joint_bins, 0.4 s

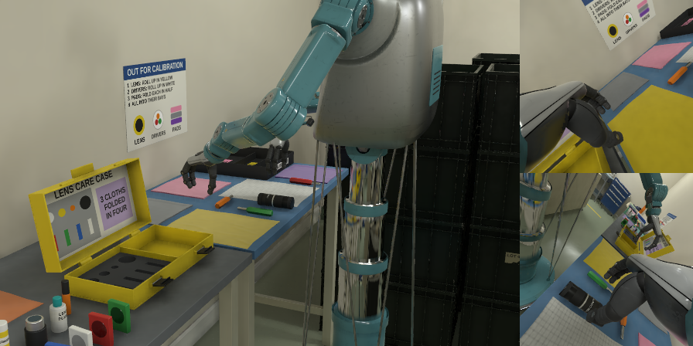R joints 12 30 -33 89 66 -67 -69, 339 -156 955, 0 0 -100, 4 100 0, 71, tips 15 4 124, 21 90 125, 4 90 125. L joints 16 43 -51 95 9 -31 54, 437 200 972, 14 -20 -97, -97 16 -17, 50, tips 15 -14 124, 21 -79 125, 4 -79 125. Torso joints 564. Base. Camera -390 1664 1462, 39 -88 -26, -92 -40 1

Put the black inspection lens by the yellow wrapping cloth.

133 124 124 123 128 125 123 189 128 128 128 128 128 128 128 128 128 128 128 128 128 128 128 128 134 128 128 128 128 128 128 128 128 128 128 128 128 128
